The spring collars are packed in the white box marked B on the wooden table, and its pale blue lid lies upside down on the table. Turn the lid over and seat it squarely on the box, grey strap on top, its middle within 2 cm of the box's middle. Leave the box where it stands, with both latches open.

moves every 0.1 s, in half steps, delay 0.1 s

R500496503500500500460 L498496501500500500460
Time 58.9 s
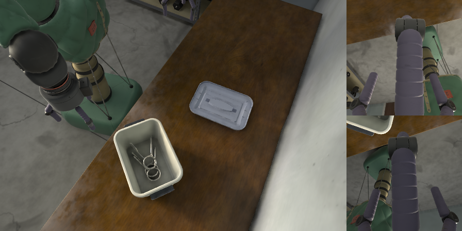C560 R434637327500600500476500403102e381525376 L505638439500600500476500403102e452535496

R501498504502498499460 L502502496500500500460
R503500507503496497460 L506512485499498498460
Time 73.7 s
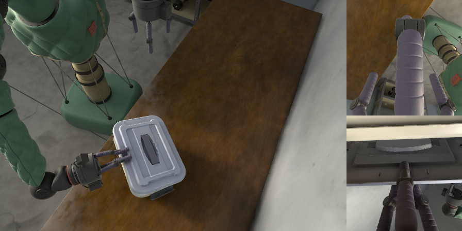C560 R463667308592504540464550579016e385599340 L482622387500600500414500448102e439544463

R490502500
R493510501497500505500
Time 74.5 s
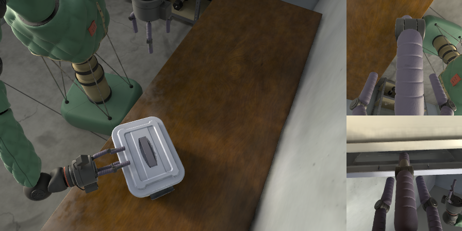C560 R460671306590517539458550576044e383597340 L482622387500600500414500448102e439544463

R472498491491500518500
R477502493493500513500
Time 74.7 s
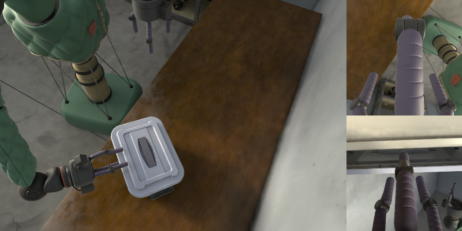C560 R458671306590521539456549575044e383595339 L482622387500600500414500448102e439544463

R483508495495500509500
R488516497
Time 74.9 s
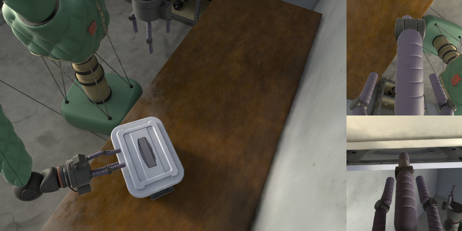C560 R456672305589526538454549574044e382592339 L482622387500600500414500448102e439544463

R492522499
R493522501
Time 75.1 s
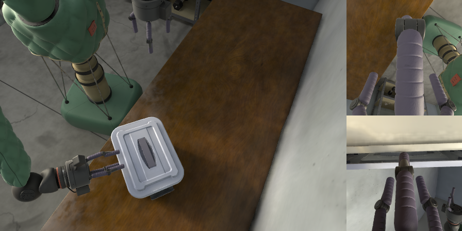C560 R455674304588527538453549574044e381594339 L482622387500600500414500448102e439544463

R493520501
R489514499
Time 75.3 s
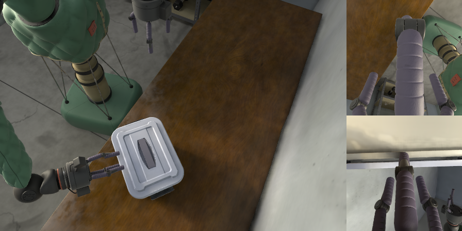C560 R455676304588527538453549574044e381595339 L482622387500600500414500448102e439544463

R483510495
R471500490
